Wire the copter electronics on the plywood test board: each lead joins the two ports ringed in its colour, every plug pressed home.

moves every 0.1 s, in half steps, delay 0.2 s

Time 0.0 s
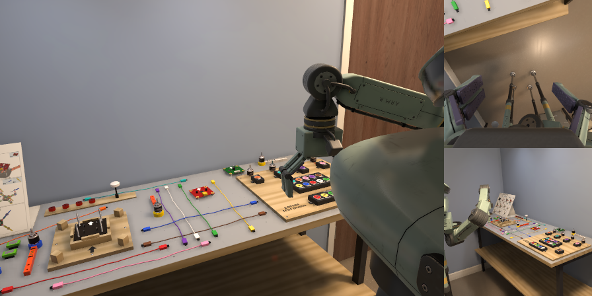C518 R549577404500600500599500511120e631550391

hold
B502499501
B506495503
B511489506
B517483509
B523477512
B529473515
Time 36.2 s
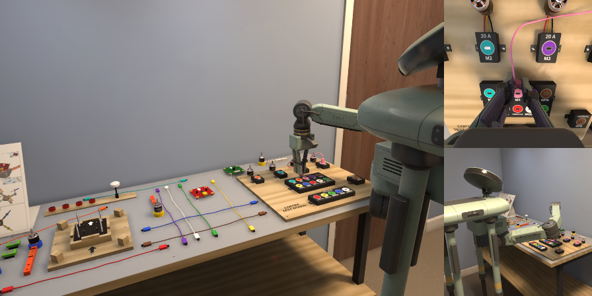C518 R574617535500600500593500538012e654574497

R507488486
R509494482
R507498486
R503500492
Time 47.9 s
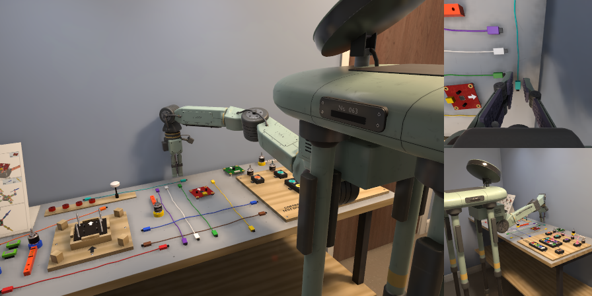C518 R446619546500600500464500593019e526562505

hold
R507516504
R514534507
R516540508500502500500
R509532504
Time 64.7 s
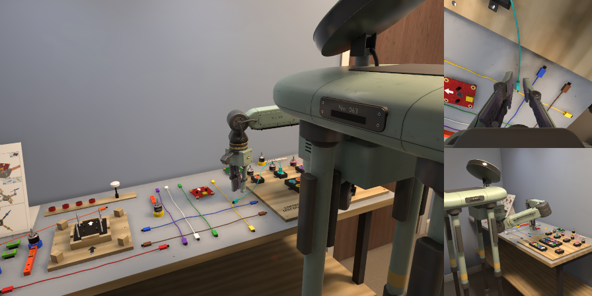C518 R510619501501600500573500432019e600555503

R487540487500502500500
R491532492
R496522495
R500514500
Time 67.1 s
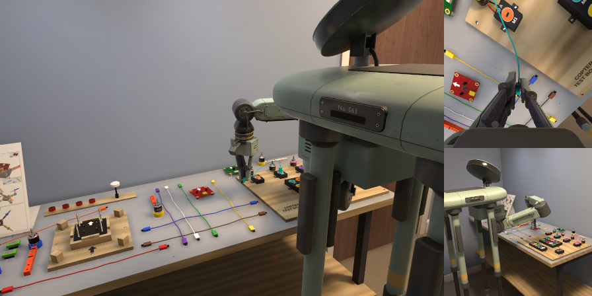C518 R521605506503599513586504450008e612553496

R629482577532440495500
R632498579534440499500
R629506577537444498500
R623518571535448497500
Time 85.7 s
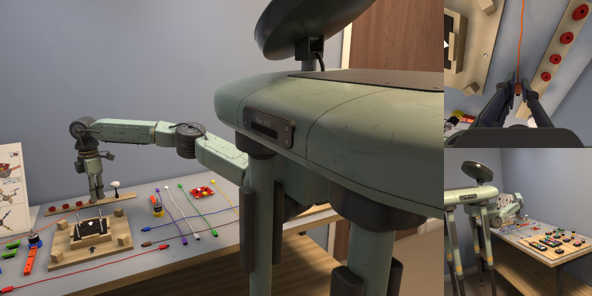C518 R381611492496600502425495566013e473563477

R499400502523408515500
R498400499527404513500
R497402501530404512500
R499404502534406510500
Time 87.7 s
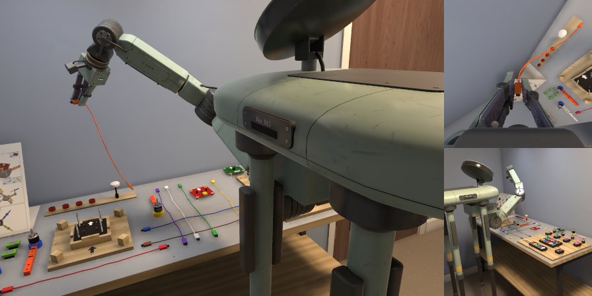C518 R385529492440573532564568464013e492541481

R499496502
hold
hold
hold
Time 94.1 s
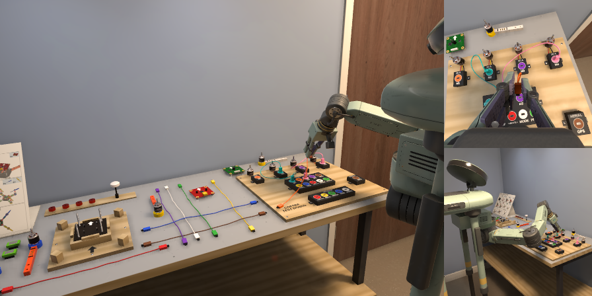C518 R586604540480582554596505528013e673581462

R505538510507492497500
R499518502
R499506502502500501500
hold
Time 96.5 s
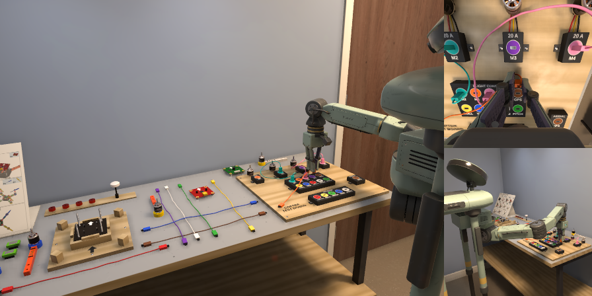C518 R589618541500600500593500537013e652573478

R499442502e488450497
R497424498e484438495
R489414491
R462432470
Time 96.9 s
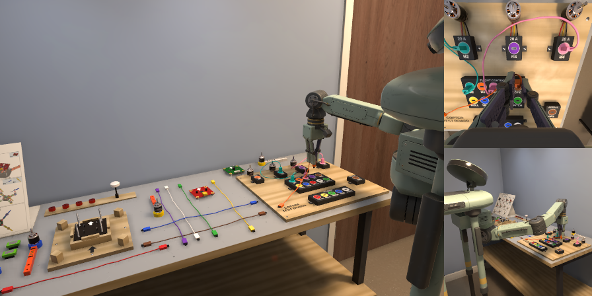C518 R589606541500600500593500537012e650565477

R435462450
R416490438
R416512438
R444538458
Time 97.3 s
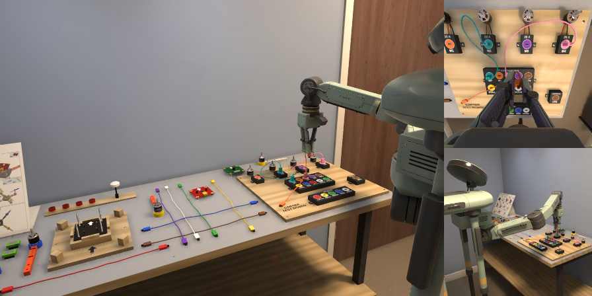C518 R575597530501600501593499538012e646559478

R469554478
R492554495
R498542499
R500526500
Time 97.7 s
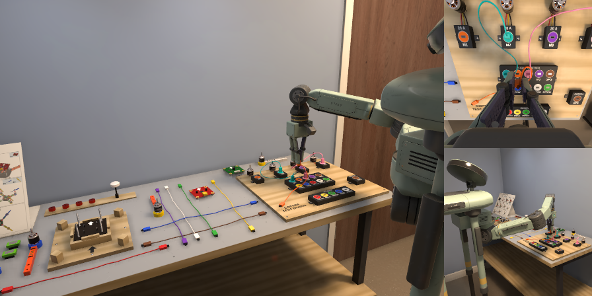C518 R569607526500600500593500537012e644562480

R502512501
R502504501
R500502500
hold
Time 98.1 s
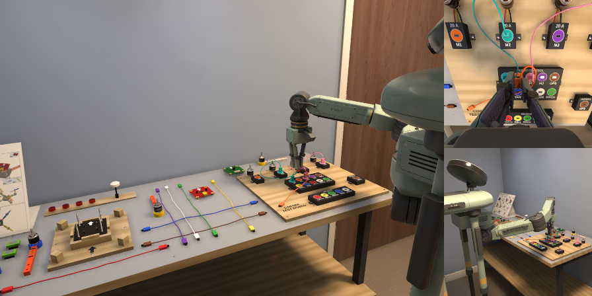C518 R569609526500600500593500537012e645564480

hold
hold
R504512493
R505522489
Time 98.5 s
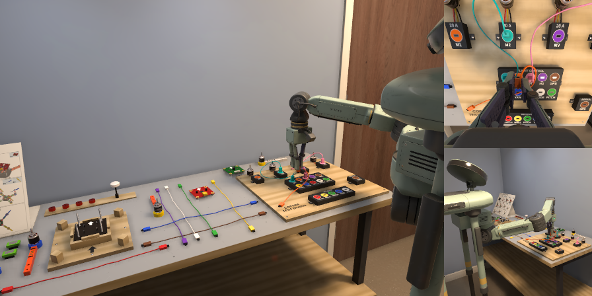C518 R569609526500600500593500537012e645564480

R504524491
R501520496
R500514500
R499510502
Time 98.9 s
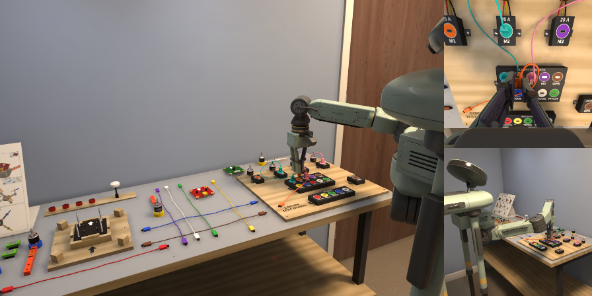C518 R570614524500600500593500538012e647566479

R499508504
R499508504
R499512502
R500516500
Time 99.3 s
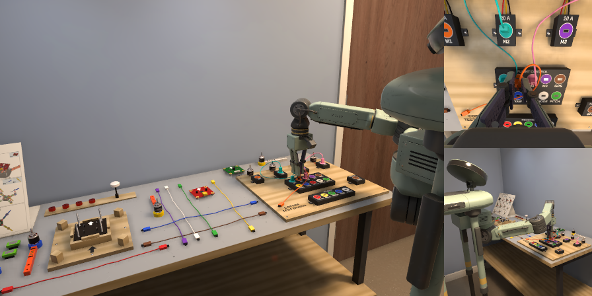C518 R570615525500600500593500538012e647567480

R500520500
R500524500
R499522502
R499522502
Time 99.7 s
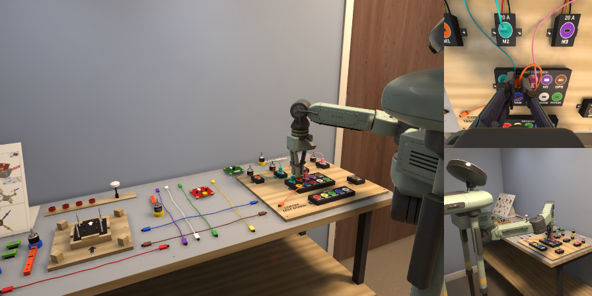C518 R570616525500600501593500537012e647568480

hold
hold
hold
R500508500
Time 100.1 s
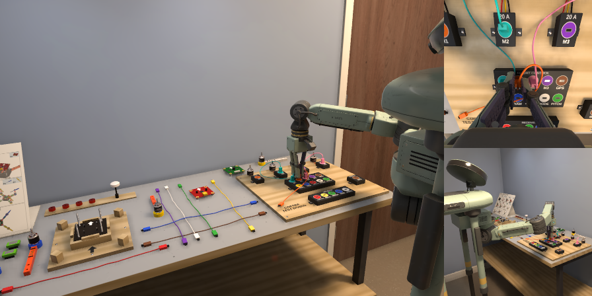C518 R570617525500600500593500537012e647568480

R500502500
R500500500
R500498500
hold
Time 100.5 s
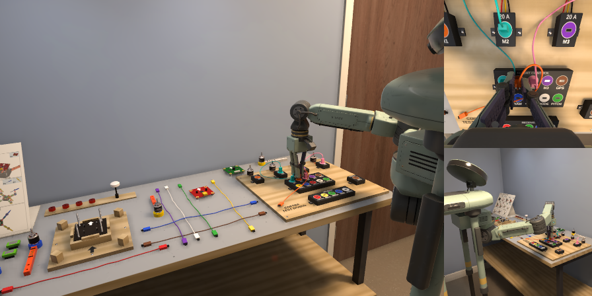C518 R570617525500600500593500537012e647568480

hold
hold
R500498500500500500510
R500498500500500500507
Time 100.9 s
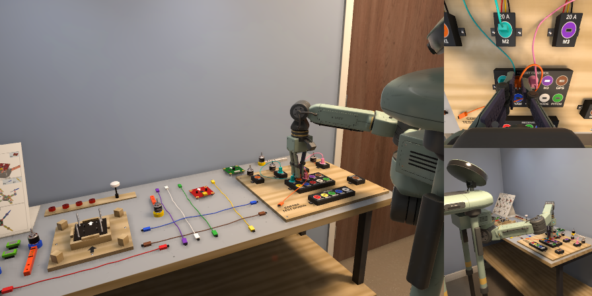C518 R570617525500600500593500538012e647568480

hold
hold
hold
hold
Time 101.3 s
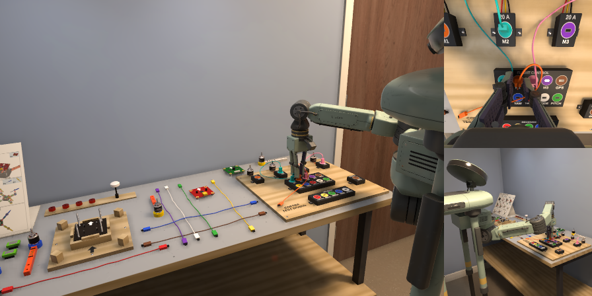C518 R570617525500600500593500538019e647568480

hold
hold
hold
hold
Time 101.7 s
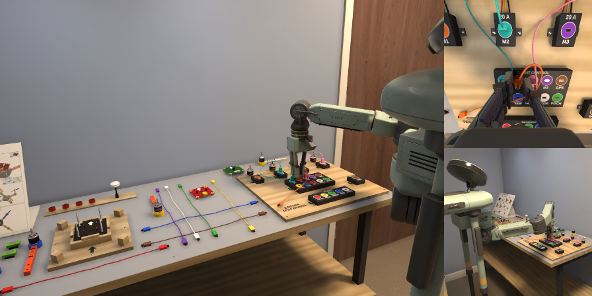C518 R570617525500600500593500538019e647568480

hold
hold
hold
hold
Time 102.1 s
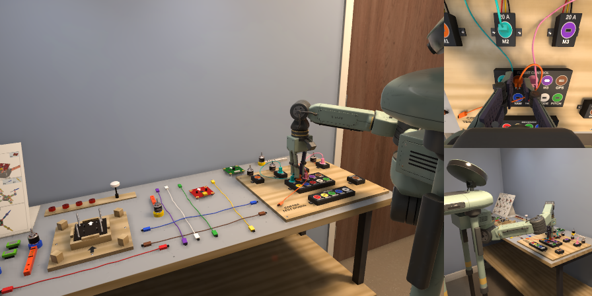C518 R570617525500600500593500538019e647568480

hold
hold
hold
hold
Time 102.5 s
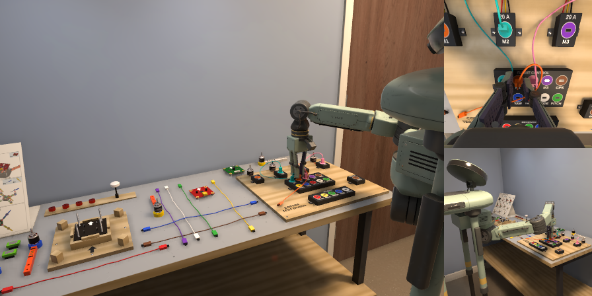C518 R570617525500600500593500538019e647568480

hold
hold
hold
hold
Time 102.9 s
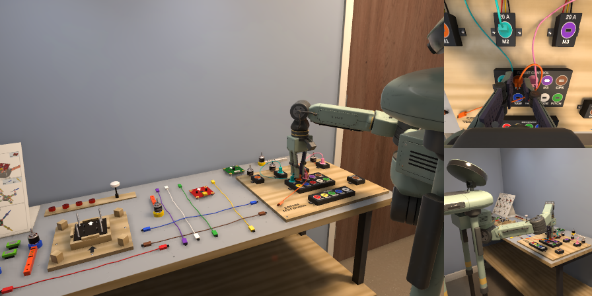C518 R570617525500600500593500538019e647568480

hold
hold
hold
hold
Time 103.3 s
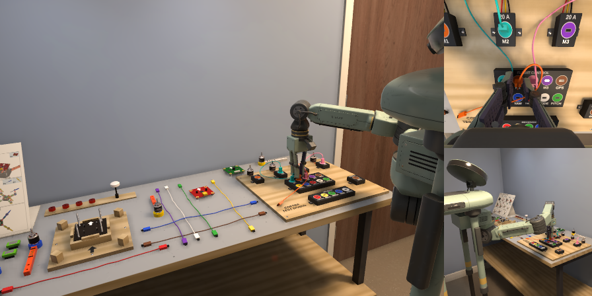C518 R570617525500600500593500538019e647568480

hold
hold
hold
hold
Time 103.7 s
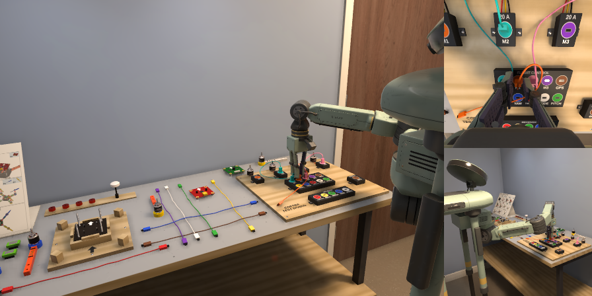C518 R570617525500600500593500538019e647568480

hold
hold
hold
hold
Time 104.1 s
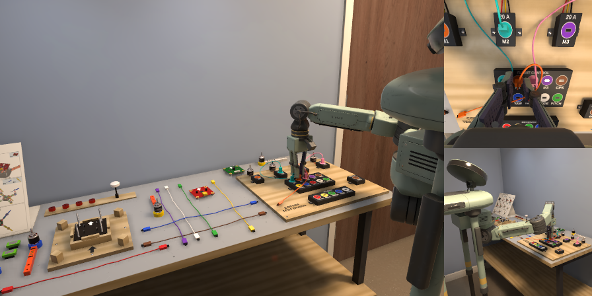C518 R570617525500600500593500538019e647568480

hold
hold
hold
hold
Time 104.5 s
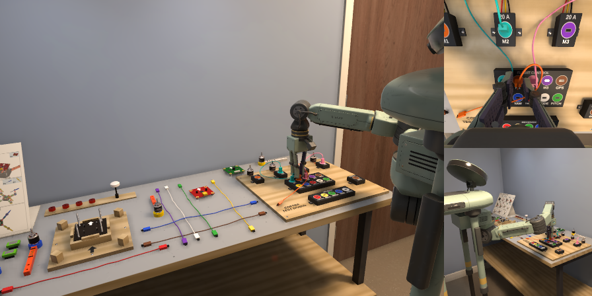C518 R570617525500600500593500538019e647568480

hold
hold
hold
hold
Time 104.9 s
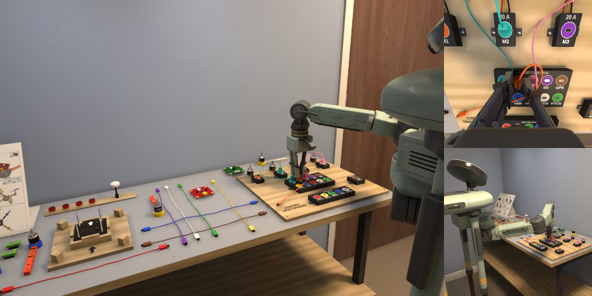C518 R570617525500600500593500538019e647568480

hold
hold
hold
hold
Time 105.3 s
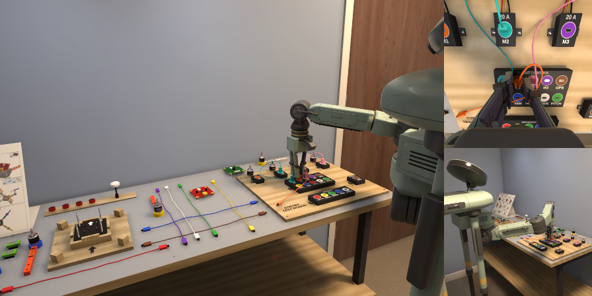C518 R570617525500600500593500538019e647568480

hold
hold
hold
hold
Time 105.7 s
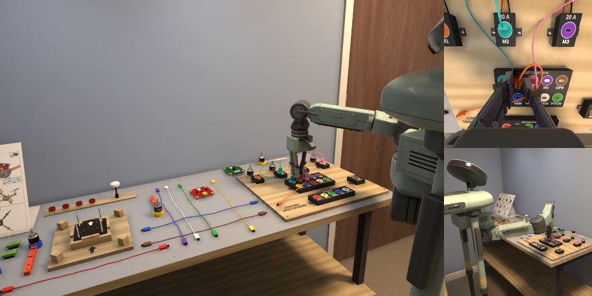C518 R570617525500600500593500538019e647568480

hold
hold
hold
hold
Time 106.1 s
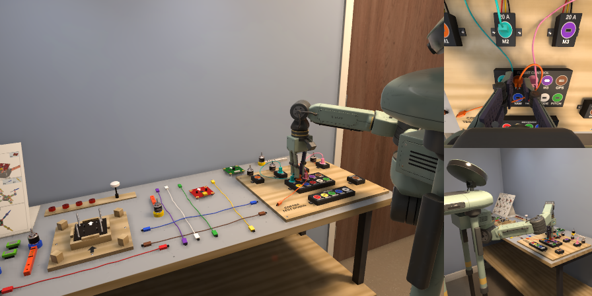C518 R570617525500600500593500538019e647568480

hold
hold
hold
hold
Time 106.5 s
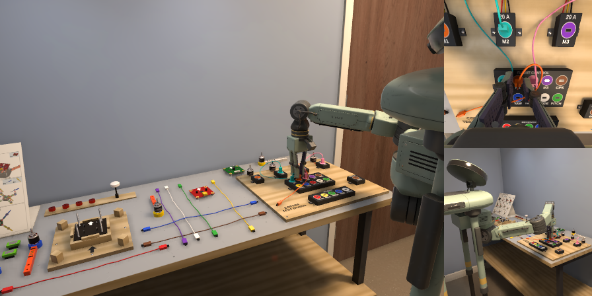C518 R570617525500600500593500538019e647568480

hold
hold
hold
hold
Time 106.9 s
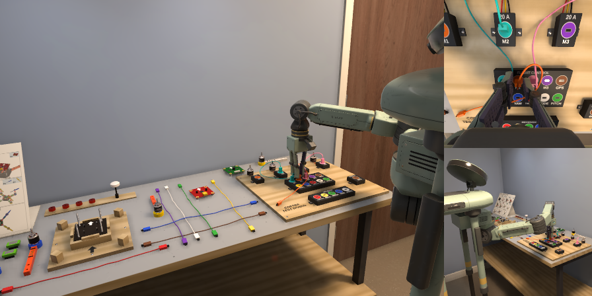C518 R570617525500600500593500538019e647568480

hold
hold
hold
hold
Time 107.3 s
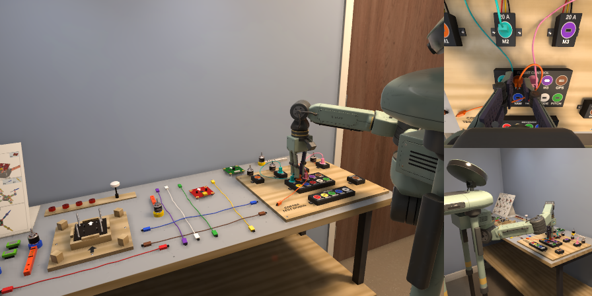C518 R570617525500600500593500538019e647568480

hold
hold
hold
hold
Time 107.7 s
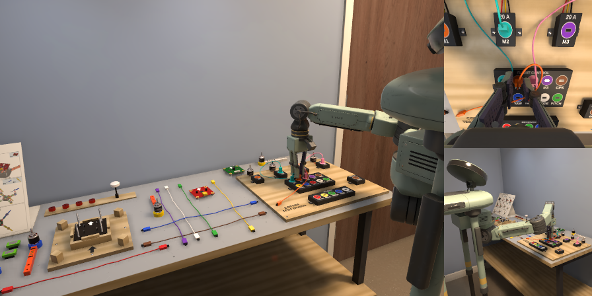C518 R570617525500600500593500538019e647568480

hold
hold
hold
hold
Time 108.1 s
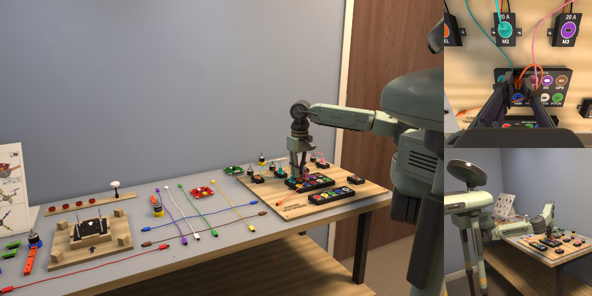C518 R570617525500600500593500538019e647568480

hold
R500482500
R500458500
R497428493502506501500
R489414483500516500500
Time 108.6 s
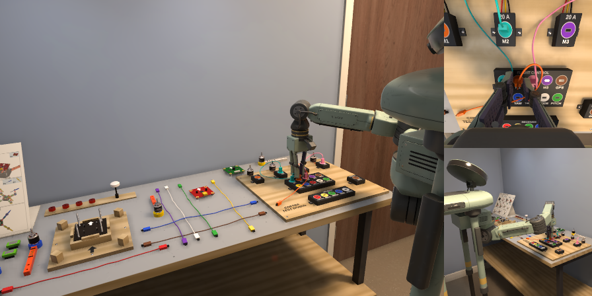C518 R570615525500600500593500537019e647566479

R475424458500538500500
R458448429500564500500
R444476403500586500500
R437492392497596501500e483446486
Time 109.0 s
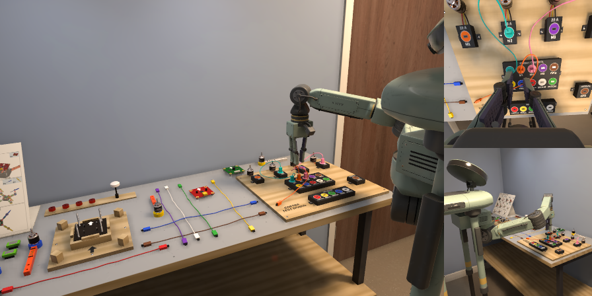C518 R565599517500600501599500512019e645557478

R437512395497594501500e479474499
R445530405497586501500e477496509
R458560429499564502500
R469582449499546502500e488530518
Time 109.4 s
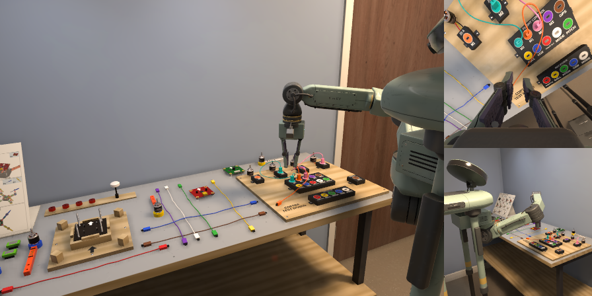C518 R554599498500600501590500456019e640550477

R482572469499528502500e492552523
R490546482497516501500e498544518
R495524492499508502500
R498516496500504500500
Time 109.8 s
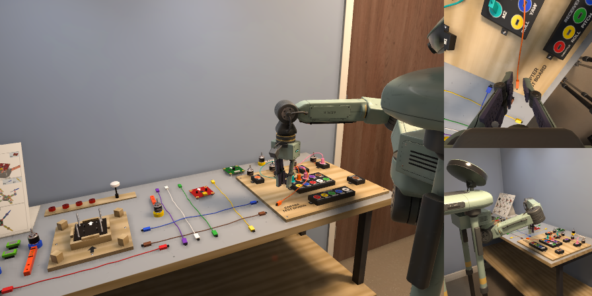C518 R548612488500600501573500431019e638557481

R498508499500502500500
R500504500
R500500500
hold
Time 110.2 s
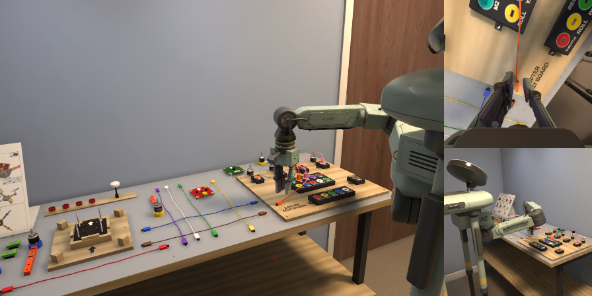C518 R548615487500600500571500429019e638558481

hold
hold
R492520495
R486540488500502500500
R486546488
